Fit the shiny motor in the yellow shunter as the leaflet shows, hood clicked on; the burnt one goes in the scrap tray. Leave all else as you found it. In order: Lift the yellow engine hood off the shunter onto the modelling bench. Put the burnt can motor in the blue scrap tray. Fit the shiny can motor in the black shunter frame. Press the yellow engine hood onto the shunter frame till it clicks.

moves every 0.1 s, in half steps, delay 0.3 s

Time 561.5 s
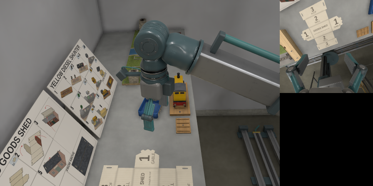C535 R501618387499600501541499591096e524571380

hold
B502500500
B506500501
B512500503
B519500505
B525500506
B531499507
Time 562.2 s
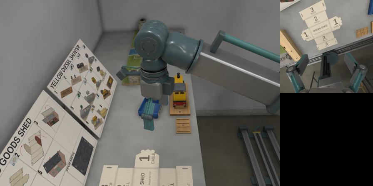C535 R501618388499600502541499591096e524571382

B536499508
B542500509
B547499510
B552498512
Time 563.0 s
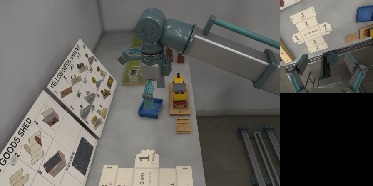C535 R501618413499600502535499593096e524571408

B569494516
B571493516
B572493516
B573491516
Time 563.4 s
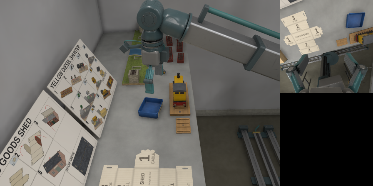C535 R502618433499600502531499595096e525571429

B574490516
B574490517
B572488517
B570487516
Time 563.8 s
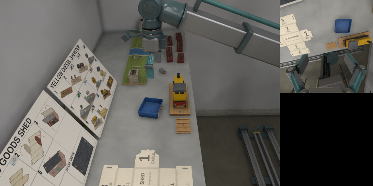C535 R503618456499600502527499596096e526571453

B569488515
B567488515
B564486515
B561486514
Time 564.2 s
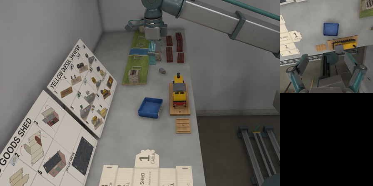C535 R504618478499600501522499598096e527571476

B557487513
B552487512
B548488511
B543489510
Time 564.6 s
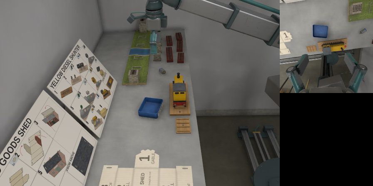C535 R505618498499600501518499598096e529571497

B538490509
B533491508
B527492507
B521494505
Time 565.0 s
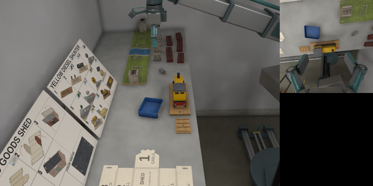C535 R507618512499600501515499599096e530571511

B516495503
B510497502
hold
hold
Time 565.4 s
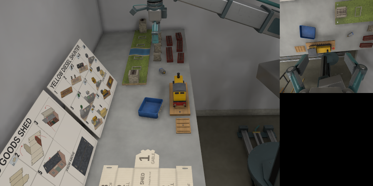C535 R507618519499600501513499599096e531571519

hold
hold
hold
hold
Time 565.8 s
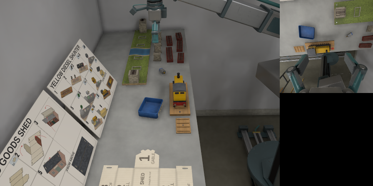C535 R508618519499600501513499599096e531571519

hold
R503508500497516500500
R504516498493536500500
R508528496488560499500
R512534494485580497496
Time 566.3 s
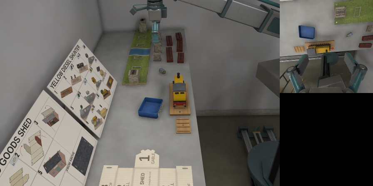C535 R507618519499600501513499599096e531571520

R515540493483594493500
R516542492480602490495
R516542492479604488500
R516540492480606483500
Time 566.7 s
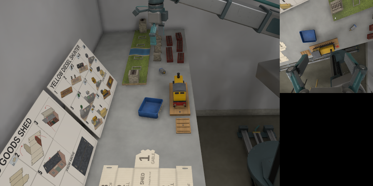C535 R509623518499600494550505587095e533576523

R517536490480606480500
R517536490482606477497
R519536491482606474500
R519534491481606472500
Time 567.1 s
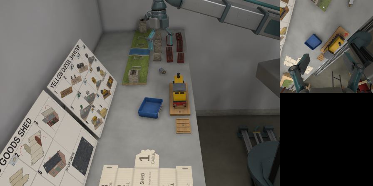C535 R512630517500598482592507538091e536584528

R519532491479604468500
R520530490479604465497
R520528490479602460500
R520526490480602459500
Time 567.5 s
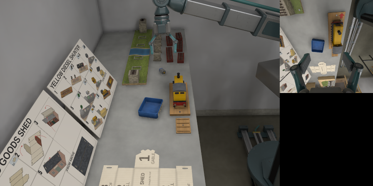C535 R515637515500596471596492474088e539591532

R519524491480600456500
R519524491480600453500
R520522492479598450500
R521520491479596448496
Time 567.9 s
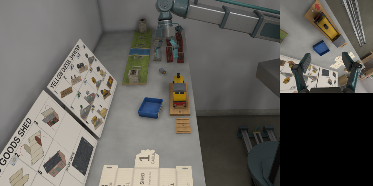C535 R519642513500591458558466426085e543598536

R521518491478594442500
R520518490477594439495
R519516491477592436500
R520514492477592436500
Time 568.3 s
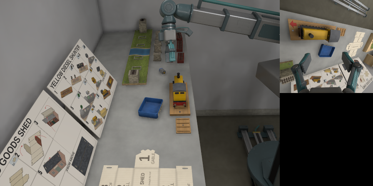C535 R522646512498585447494447415085e548604540

R520512492478588432500
R520510492476586431497
R519508494474582430500
R518508496476576431500
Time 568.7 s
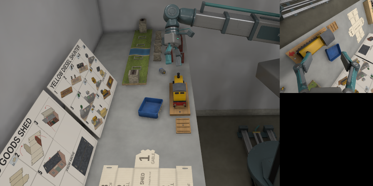C535 R526649510497577437432452445080e553610544

R515506496479562440500
R510504497486546455500
R506502499492526474500
R503500500
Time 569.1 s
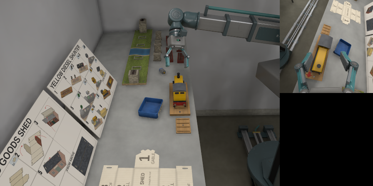C535 R529650509495569428402484492077e557616547

hold
hold
R500516503500500500493
R501534506500500500483
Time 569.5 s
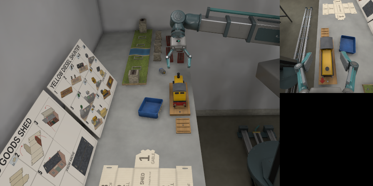C535 R530650509494566425400500508077e558617548

R501560508
R500578507500500500480
R500586503
R500584497
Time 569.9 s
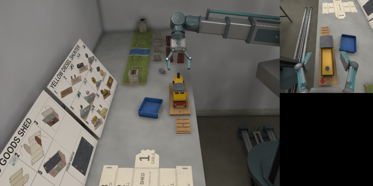C535 R530656509494566425400500508069e559621548

R501568496
R499548494
R500526497
hold
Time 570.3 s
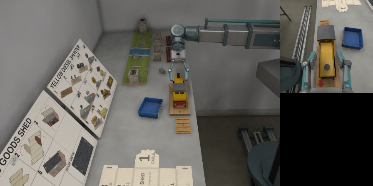C535 R530670509494565425400500508057e559634548

hold
R500500500500500500476
hold
hold
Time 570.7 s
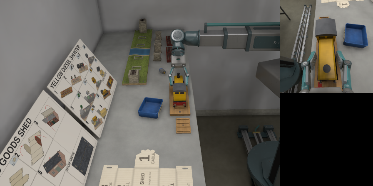C535 R530674509494566425400500509057e559637548

hold
hold
hold
R500498500
R500494500
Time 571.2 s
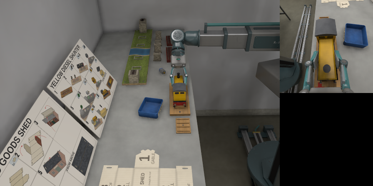C535 R530674509494566425400500509039e559637548

R500486503
R501472506
R500464507
R500462507
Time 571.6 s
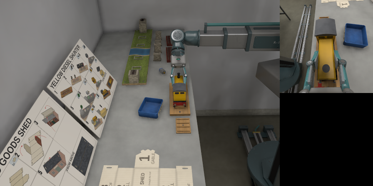C535 R530673509494566425400500509039e559636548

R501466506
R500478503
hold
hold
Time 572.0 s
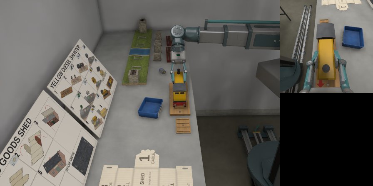C535 R530667510493566425400500509039e559630549

hold
R497482500500502500500
R488464503
R461458514500508500500
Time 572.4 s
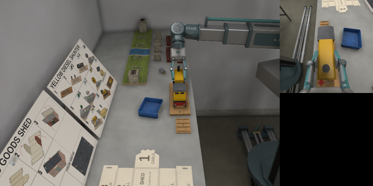C535 R530665510494566425400500509039e559629549

R431468524500516500500
R407500534500520500500
R397528537500522500500
R397552537500522500500
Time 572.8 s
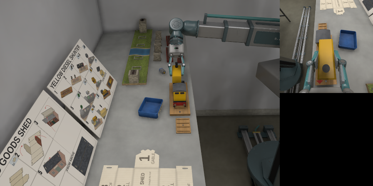C535 R525659512490566425401500513039e555624551

R401564535500524500500
R413572531500520500500
R427580526500518500500
R454580516
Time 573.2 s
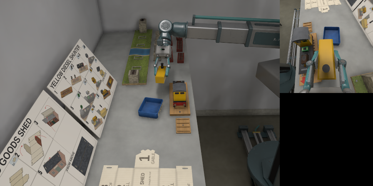C535 R506666519481566427404501526039e542630556

R477578508502506501500
R496562502
R500544500502500501519
hold
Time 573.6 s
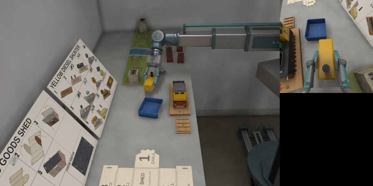C535 R496680522475565429406501534039e535643558

R500508500
hold
hold
hold
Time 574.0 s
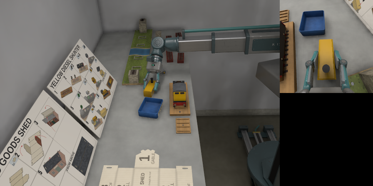C535 R496686522475566429406500534052e535647558

R500500500
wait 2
R500482500
R503460500
R510436497
R525424493500496500495
R551426485500490500500
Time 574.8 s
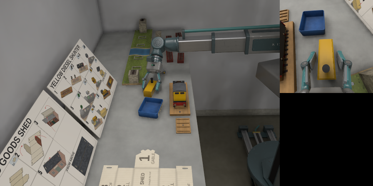C535 R496684522475566429406500534058e535645558

R578438477500482500492
R597458471500478500500
R608474470498476499496
R608482470498478499500
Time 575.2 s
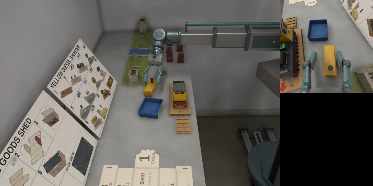C535 R502672521477566429405500530051e541634556

R603486471498478499500
R581490477500482500500
R556494484500486500500
R529498491
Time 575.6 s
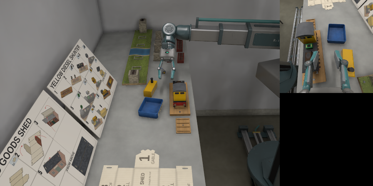C535 R521667515487566426401500517045e554630552

hold
hold
R500500500
hold
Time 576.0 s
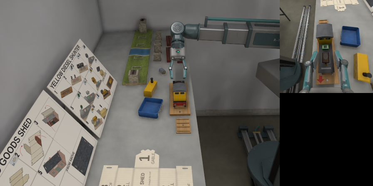C535 R530666512493566425400500510045e559630551

R500502500500500500497
R500516497
R500532493
R500540493500498500500
R500538493
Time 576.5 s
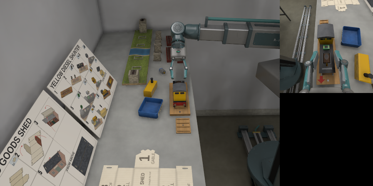C535 R530666512493566425400500509042e559630551

R500524497
hold
hold
R500500500500500500473
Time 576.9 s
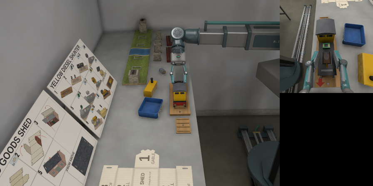C535 R530673511494566425400500509042e559636550

hold
hold
hold
hold
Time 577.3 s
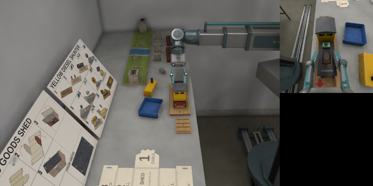C535 R530673511494566425400500509034e559636550

hold
R500496500
R500478500500500500490
R498454499
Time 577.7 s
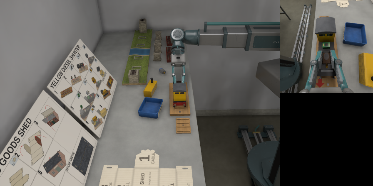C535 R530673511494566425400500509023e559636550

R491426491500502500500
R478410482
R454420462500504500500
R431446442498506499500
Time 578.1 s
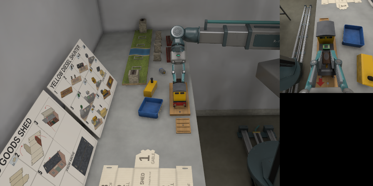C535 R530666511493566425400500509023e558630549

R414490428498506499500
R409524422497508500500
R409550422499508502500
R412558424499508502500
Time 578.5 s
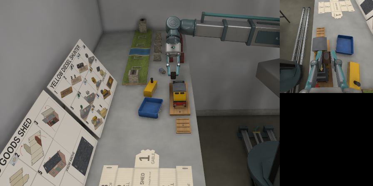C535 R520656502492566425401501512023e549621542

R414564428502508501500
R420564433500508500500
R440558449
R463546469
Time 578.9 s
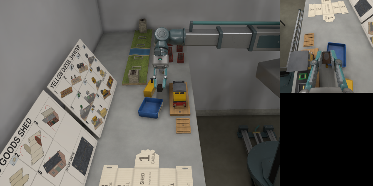C535 R503665488488566425401500516023e535629530

R485528487
hold
R498502499
hold
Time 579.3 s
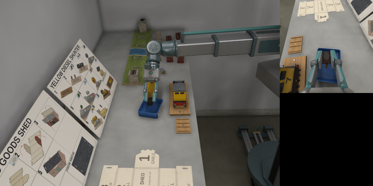C535 R495674481487565426402501518023e528637524

hold
R500512500
R500526500502502501500
R499540502
R499546502
